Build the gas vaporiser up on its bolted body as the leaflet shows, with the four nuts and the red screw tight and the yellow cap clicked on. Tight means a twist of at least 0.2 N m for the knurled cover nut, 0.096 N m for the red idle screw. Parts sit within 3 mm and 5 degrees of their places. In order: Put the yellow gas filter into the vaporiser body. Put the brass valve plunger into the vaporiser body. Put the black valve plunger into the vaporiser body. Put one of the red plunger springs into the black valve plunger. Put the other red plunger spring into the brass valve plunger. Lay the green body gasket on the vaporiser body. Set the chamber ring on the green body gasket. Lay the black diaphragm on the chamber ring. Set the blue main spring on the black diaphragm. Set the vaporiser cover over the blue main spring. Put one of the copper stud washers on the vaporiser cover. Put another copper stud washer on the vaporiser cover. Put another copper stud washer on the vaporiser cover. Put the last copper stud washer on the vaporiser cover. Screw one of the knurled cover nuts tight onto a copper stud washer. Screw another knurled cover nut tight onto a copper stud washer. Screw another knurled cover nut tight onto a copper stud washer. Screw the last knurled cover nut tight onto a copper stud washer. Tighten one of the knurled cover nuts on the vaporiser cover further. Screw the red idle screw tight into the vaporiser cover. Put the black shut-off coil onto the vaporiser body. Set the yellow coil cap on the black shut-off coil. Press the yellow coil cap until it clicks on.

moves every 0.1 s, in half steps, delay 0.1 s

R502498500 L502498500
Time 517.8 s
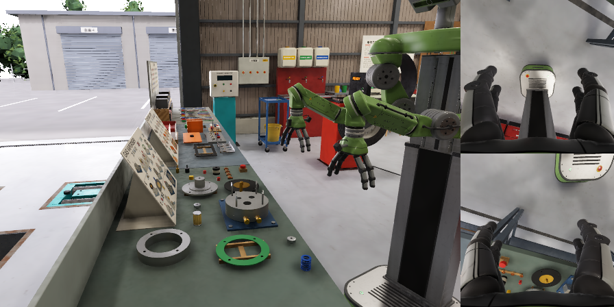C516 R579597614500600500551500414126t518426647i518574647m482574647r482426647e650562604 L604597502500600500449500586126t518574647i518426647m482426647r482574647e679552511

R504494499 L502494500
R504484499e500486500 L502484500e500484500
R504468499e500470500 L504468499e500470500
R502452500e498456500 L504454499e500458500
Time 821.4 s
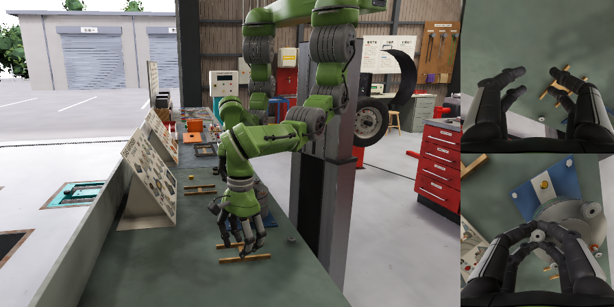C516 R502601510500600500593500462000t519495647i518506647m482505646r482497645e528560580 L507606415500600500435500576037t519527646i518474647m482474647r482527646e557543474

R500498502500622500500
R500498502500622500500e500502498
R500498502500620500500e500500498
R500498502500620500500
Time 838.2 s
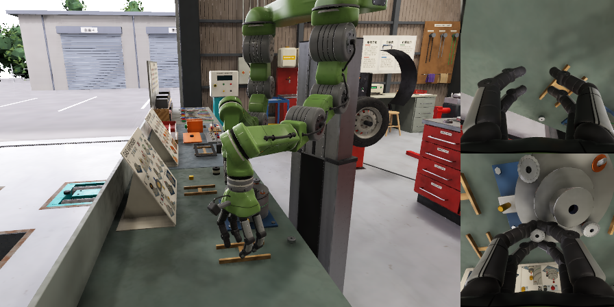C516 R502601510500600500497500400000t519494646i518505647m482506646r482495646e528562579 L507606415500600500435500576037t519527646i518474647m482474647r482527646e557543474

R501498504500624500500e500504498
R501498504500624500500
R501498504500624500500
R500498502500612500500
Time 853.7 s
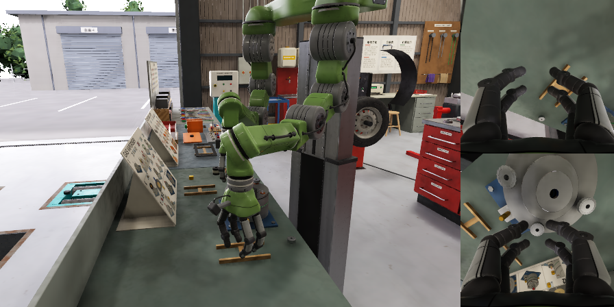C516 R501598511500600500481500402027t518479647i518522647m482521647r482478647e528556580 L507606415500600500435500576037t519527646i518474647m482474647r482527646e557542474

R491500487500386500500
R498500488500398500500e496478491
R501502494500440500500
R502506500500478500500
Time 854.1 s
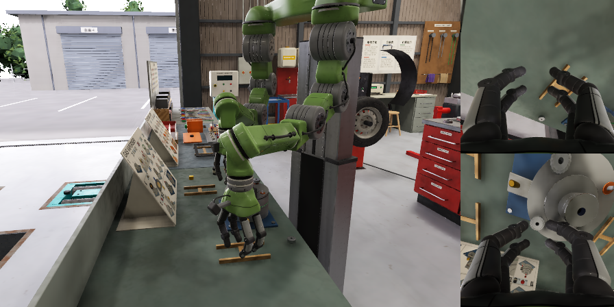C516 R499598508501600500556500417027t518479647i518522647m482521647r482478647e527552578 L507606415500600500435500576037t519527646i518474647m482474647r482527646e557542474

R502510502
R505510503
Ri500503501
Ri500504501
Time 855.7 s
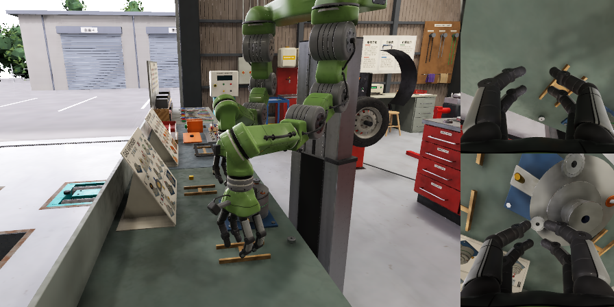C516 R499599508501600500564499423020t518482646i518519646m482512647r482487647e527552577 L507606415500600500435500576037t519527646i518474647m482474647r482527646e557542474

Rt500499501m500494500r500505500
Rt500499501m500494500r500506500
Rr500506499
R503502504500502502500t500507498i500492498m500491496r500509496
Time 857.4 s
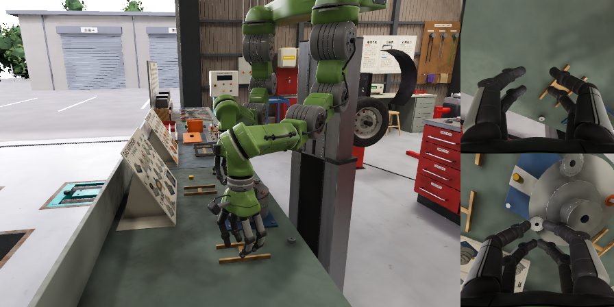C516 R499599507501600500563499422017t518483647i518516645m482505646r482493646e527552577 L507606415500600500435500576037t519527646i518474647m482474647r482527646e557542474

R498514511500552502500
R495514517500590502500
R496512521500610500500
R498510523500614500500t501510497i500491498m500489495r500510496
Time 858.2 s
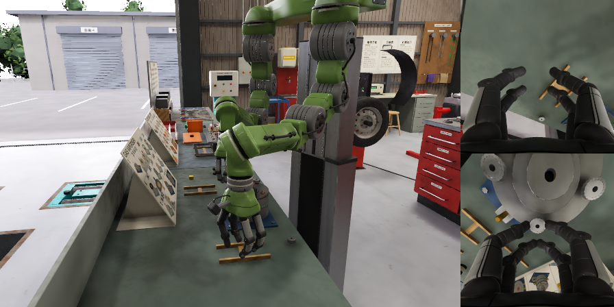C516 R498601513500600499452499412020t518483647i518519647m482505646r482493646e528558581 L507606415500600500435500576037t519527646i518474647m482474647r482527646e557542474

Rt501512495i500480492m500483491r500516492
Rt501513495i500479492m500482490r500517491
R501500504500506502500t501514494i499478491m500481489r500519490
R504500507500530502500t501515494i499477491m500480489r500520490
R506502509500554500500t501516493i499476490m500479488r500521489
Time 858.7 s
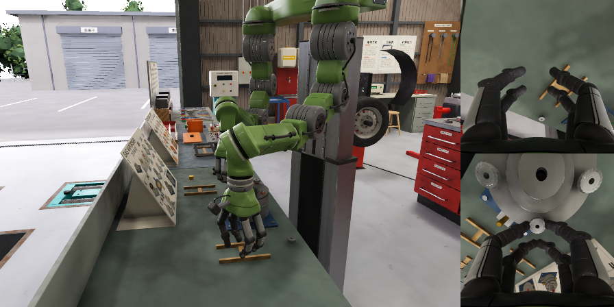C516 R499601513500600499446500416020t518483647i518519646m482504646r482494646e529559582 L507606415500600500435500576037t519527646i518474647m482474647r482527646e557542474

R506502511500568500500t501517493i499474489m500478487r500522488
R506500511502566500500t501517493i499473488m500477486r500523487
R504500509500544500500t501518492i499472487m500475485r500524486
R501500506500518500500t501519491i499471486r500525485
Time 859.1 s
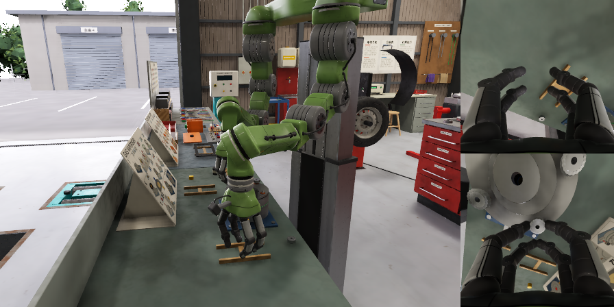C516 R500601514500600500417500444019t518483646i518518646m482504646r482494646e529560583 L507606415500600500435500576037t519527646i518474647m482474647r482527646e557542474

Rt501520491i499470485m500473483r500526484
Rt501521491i499469485r500527484
R502500502500506500500t500522490i499468484m500471482r500528483
R505500505500530500500i499467483m500470481r500529482
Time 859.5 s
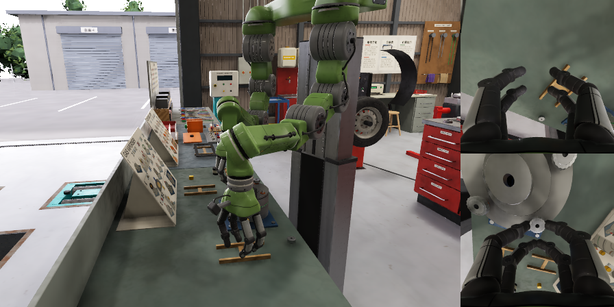C516 R500601514500600500413500450019t518483646i518518646m482504646r482494646e529561583 L507606415500600500435500576037t519527646i518474647m482474647r482527646e557542474

R507500507500552500500t501523489i499466482m500469480r500530481
R507500505500544500500t501524489i499464481m500468479r500531480
Rt502525488i499464480m500468478r500532479
Ri499463479m500467476r500533477
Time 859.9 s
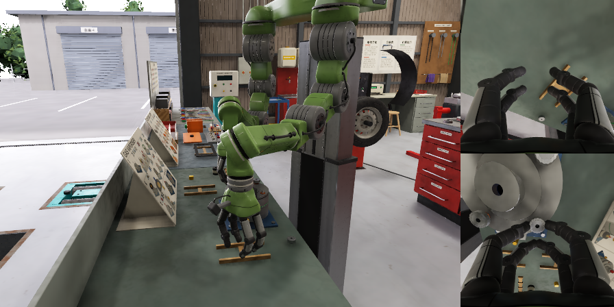C516 R501601515500600500404500473019t517483646i518518646m482504646r482494646e529562583 L507606415500600500435500576037t519527646i518474647m482474647r482527646e557542474

Rt502526487i499461478m500466475r500534476
R501498504t501520491i499469485m500473483r500527484
R500492502t500507497i500489496m500490495r500510495
R500484502t500499500i500501500m500501500r500499500
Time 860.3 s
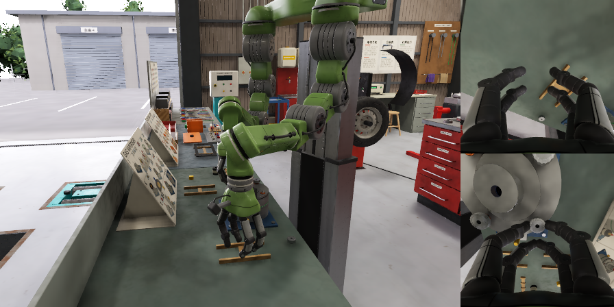C516 R501601515500600500403500474019t518483646i518518646m482504646r482494645e529562583 L507606415500600500435500576037t519527646i518474647m482474647r482527646e557542474

R500478502t500499500i500501500m500501500r500499500
R500478502498494500500t500499500i500501500m500501500r500499500
R496488501500456500500t500498500i500502500m500501500r500498500
R489496496500416500500t500494500i500506500m500511500r500489500e497478495
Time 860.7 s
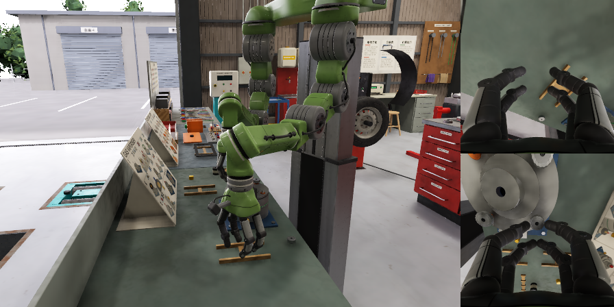C516 R501598515500600500404500473022t518481647i518520647m482506647r482492646e529560583 L507606415500600500435500576037t519527646i518474647m482474647r482527646e557542474

R486500493500392500500t501496500i500504500m500515500r500488500
R488500490500388500500t501500500i500501500
R492498489500388500500i500498500
R495498487498388500500
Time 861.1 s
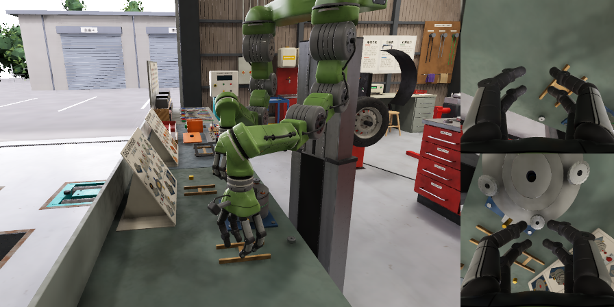C516 R499598513500600500442500419031t518477647i518524647m482519646r482481646e528556581 L507606415500600500435500576037t519527646i518474647m482474647r482527646e557542474

R499498486498388500500r500499500
R501500485500386500500
R506500487500386500500
R506500487500394500500e498478492
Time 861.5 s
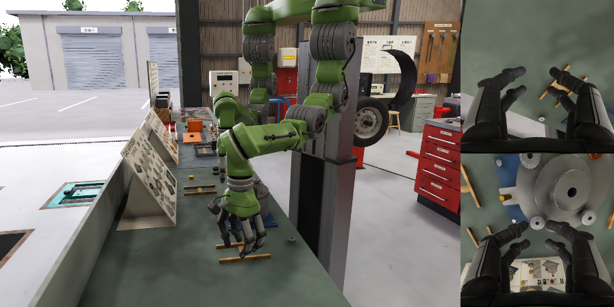C516 R498598510501600500518500402027t518479647i518522647m482521647r482479646e527553579 L507606415500600500435500576037t519527646i518474647m482474647r482527646e557542474

R505502493498432500500
R504506499
R503510504
R503510504
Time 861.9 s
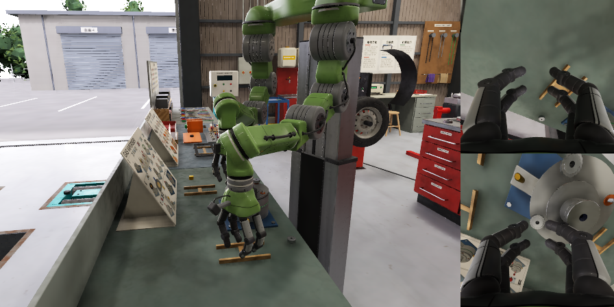C516 R499598508500600500564500423026t518479647i518520646m482521647r482479646e527550578 L507606415500600500435500576037t519527646i518474647m482474647r482527646e557542474

hold
Ri500503501
Ri500504501
hold
Rt500503500i500502501m500497500r500502500
Rt500505500m500495500r500504500
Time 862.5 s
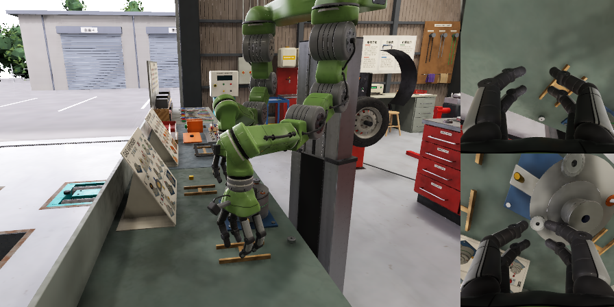C516 R498599508501600499564499423024t518479647i518519646m482521647r482479646e527551578 L507606415500600500435500576037t519527646i518474647m482474647r482527646e557542474

Rt500505500m500495500
Rt500505500i500501500m500495500r500504500
Rt500500499m500495500r500504500
Rt500500499m500495500r500504500
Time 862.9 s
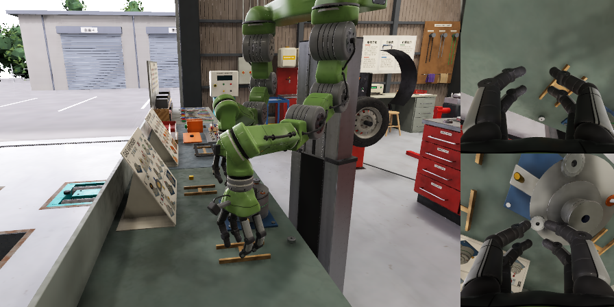C516 R498599508501600499564499423020t518483647i518519646m482515647r482483646e527551578 L507606415500600500435500576037t519527646i518474647m482474647r482527646e557542474

Rm500495500r500504501
Rm500495500r500504500
Rt500500501m500495500r500505500
Rm500495500r500506500
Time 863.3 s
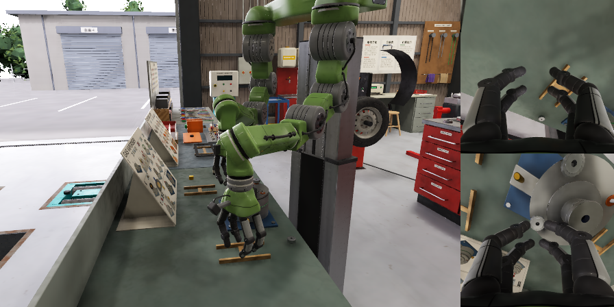C516 R499599508501600499564499423021t518482646i518519646m482510647r482488647e527551578 L507606415500600500435500576037t519527646i518474647m482474647r482527646e557542474

Rm500495500r500505500
Rr500505500
Rt500508497i500493498m500491496r500508496
hold
Rt500508498i500492498r500508496
Rt500507498m500492496
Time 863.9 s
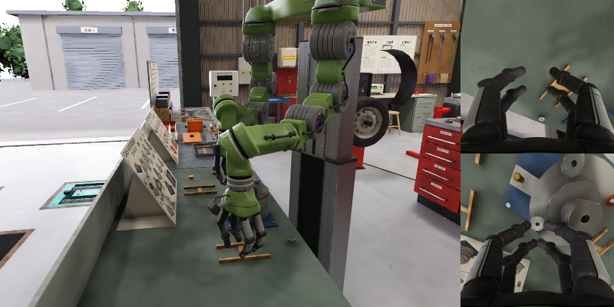C516 R499599508501600500564499423018t518483647i518518646m482505647r482493646e527551578 L507606415500600500435500576037t519527646i518474647m482474647r482527646e557542474

hold
R503504504
R503506504
R503510504500506500500
R503514504500508500500
R501516506500514500500
R500514508502538502500
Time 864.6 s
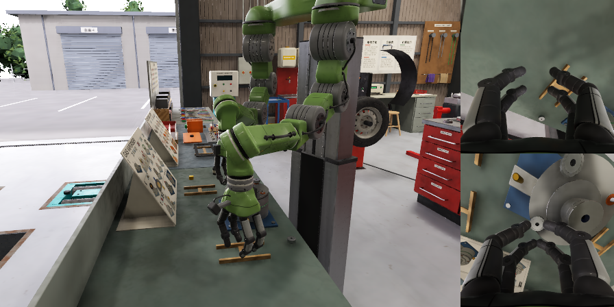C516 R499599508501600499562499422018t518483647i518517645m482505646r482493646e527551578 L507606415500600500435500576037t519527646i518474647m482474647r482527646e557542474

R498514511502560502500
R498512511500548500500
Rt500510497i500491498m500491496r500510496
Rt500511496i500489497m500489495r500511495
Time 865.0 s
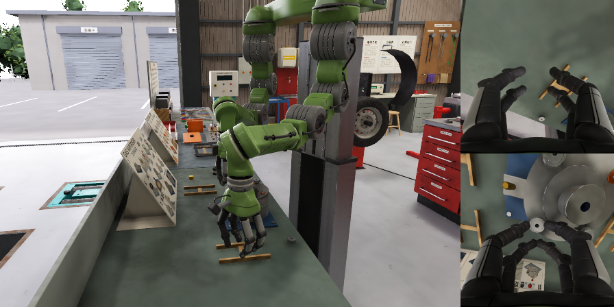C516 R498601509501600500537500407020t518482647i518518646m482505646r482493646e527553578 L507606415500600500435500576037t519527646i518474647m482474647r482527646e557542474

R503504504500502502500i500487496m500488494r500512494
Rt501512495i500486495m500487493r500513493
Ri500484495m500485493r500515493
R501506504500508500500t501513495i500483494m500484492r500516492
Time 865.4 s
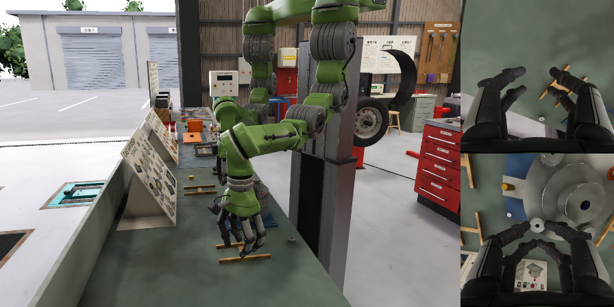C516 R498601509500600500536500407020t518483647i518519646m482504646r482493646e527553579 L507606415500600500435500576037t519527646i518474647m482474647r482527646e557542474

R502504508500538500500t500514495i500482494m500483491r500517492
R501504514500572500500t500515494i500481493m500482490r500518491
R502504518500592500500t501516493i500479492m500481489r500519490
R501504516500590502500t501517493i500478491m500480488r500520489
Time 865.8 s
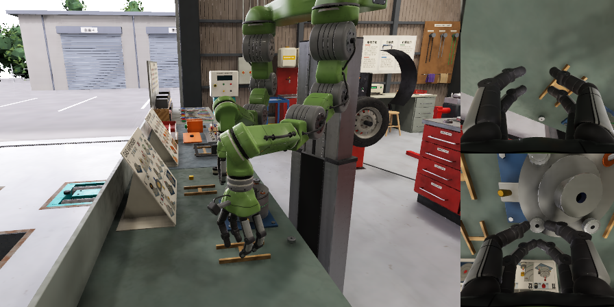C516 R498601510501600500513500401020t517483647i518519646m482504646r482494646e528554579 L507606415500600500435500576037t519527646i518474647m482474647r482527646e557542474

R498504511500560502500t501518493i499477491m500479488r500522489
R499502506500526500500i499476490m500478487r500523487
Rt501519492i499474489m500477486r500524487
Rt500520491i499473488m500475485r500525485
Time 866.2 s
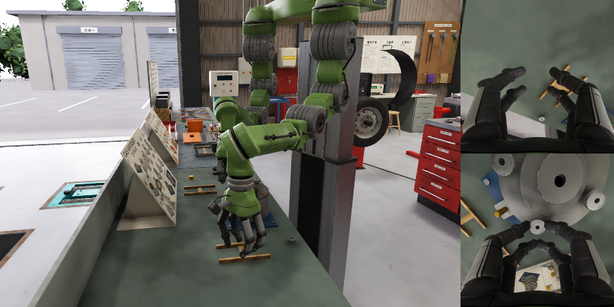C516 R499601512501600500472500404019t518483647i518518646m482504646r482494646e528556581 L507606415500600500435500576037t519527646i518474647m482474647r482527646e557542474

R497500505500508502500t500520491i499472487m500474484r500526485
R498500509500540502500t500521491i499471487r500527484
R501502514500576500500t500522490i499470486m500472483r500528483
R503502516500596500500t500523489i499469485m500471481r500529482
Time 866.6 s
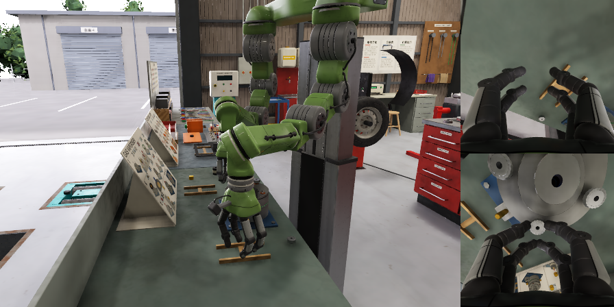C516 R499601512500600500463500407018t518484647i518518646m482504646r482494646e528557581 L507606415500600500435500576037t519527646i518474647m482474647r482527646e557542474

R504500518500594502500i499468484m500470480r500530481
R497500517500562502500t500523488m500469479r500531480
R493502516500528502500t500523488i500468483m500468478r500532479
Ri500468482m500467477r500533478
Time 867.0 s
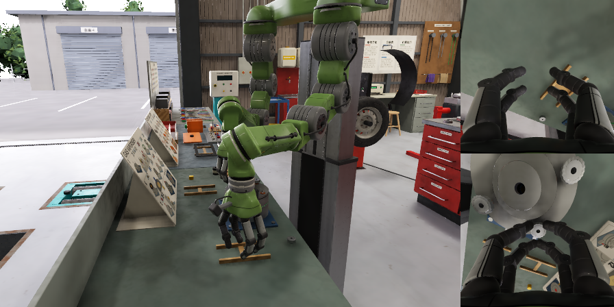C516 R501601512501600499419500441011t519489645i518515645m482504646r482494646e529559582 L508606414500600501435500576037t519527646i518474647m482474647r482527646e557542474

Rt499522488i500468482m500467476r500534477
R489500518t499517491i500475487m500473483r500527483
R489494518t500506498i500491497m500490496r500510496
R489486518t500499500i500501500m500501500r500499500
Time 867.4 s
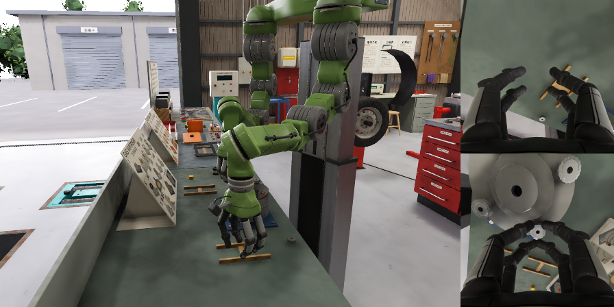C516 R501601512501600499418500443010t519489645i518514645m482504646r482494646e529559582 L507606414500600501435500576037t519527646i518474647m482474647r482527646e557542474

R489480518t500499500r500499500
R492480512500496500500t499500499i500499499m500501500r500499500
R492488502500456500500t499500499i500500499m500502499r500498499
R492496489500412500500t499494500i500506500m500510500r500490500e494476489
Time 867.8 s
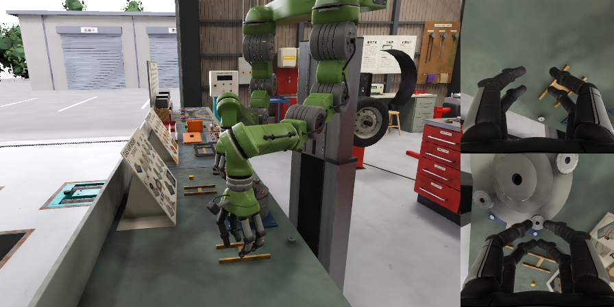C516 R500598515500600499418500443015t520486646i518517646m482506646r482492646e529558583 L507606416500600500435500576037t519527646i518474647m482474647r482527646e556542474

R493498483500390502500t499493501i500507501m500514500r500488500
R495498483500384502500i500504501m500512501r500490501
R499498484500382500500i500500501
R501498485500384500500m500503500r500497500
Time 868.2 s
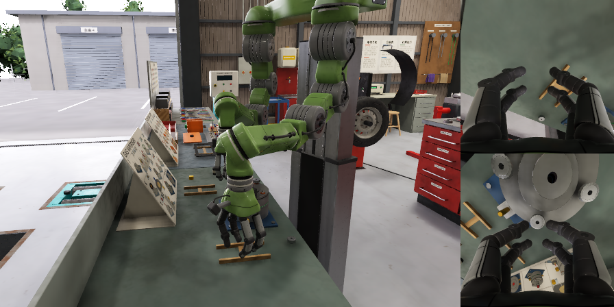C516 R498598511500600500485500401027t519479646i518523646m482519647r482480647e528553580 L507606415500600500435500576037t519527646i518474647m482474647r482527646e557542474

R504500487500384500500
R506500489500390500500m500501500
R507504493498428500500
R506506499
